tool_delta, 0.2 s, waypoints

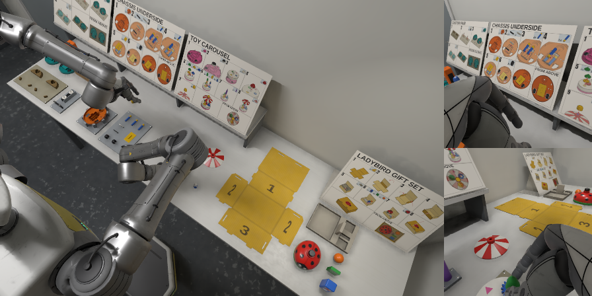R -173 1112 504, 13 82 56, 98 -1 -22, 5, tips 16 35 134, 17 64 135, 7 48 70, -11 46 62. L -303 872 702, 45 88 16, 34 0 -94, 12, tips 15 -31 134, 16 -71 135, 7 -47 80, -11 -43 71. Base. Camera 2015, 4 88 48, 100 -4 0

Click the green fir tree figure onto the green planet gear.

R533476501503500495495t501507498i501493498m500500500r500500500 L500500500t500500500i499500500m500500500r500500500 B500500500
